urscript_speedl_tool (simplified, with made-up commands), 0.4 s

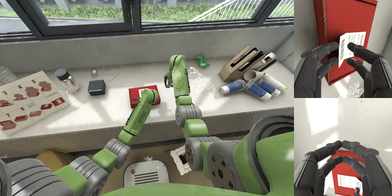R 163 669 572, -4 98 21, 17 21 -96, 0, tips 18 -8 146, 18 5 145, -18 6 145, -18 -8 146. L -14 708 480, -11 83 55, -17 -56 81, 16, tips 19 16 147, 18 -16 147, -18 -16 147, -18 16 147. Base. Head -7 56. Camera 812, 0 83 56, 100 0 0

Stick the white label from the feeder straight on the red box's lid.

right: speedl(in_tool([0.000, 0.000, 0.000, 0.00, 0.00, 0.00]), a=5)
right: rq_move(255)
right: set_thumb([0.000, 0.000, 0.000])
right: set_index([0.000, 0.000, 0.000])
right: set_middle([0.000, 0.000, 0.000])
right: set_ring([0.000, 0.000, 0.000])
left: speedl(in_tool([0.000, -0.006, 0.012, 0.61, -0.02, 0.00]), a=5)
left: rq_move(226)
left: set_thumb([0.000, 0.000, 0.000])
left: set_index([0.000, 0.000, 0.000])
left: set_middle([0.000, 0.004, 0.000])
left: set_ring([0.000, -0.002, 0.001])
set_base([0.000, 0.000, 0.000])
set_head([0.00, 0.00])
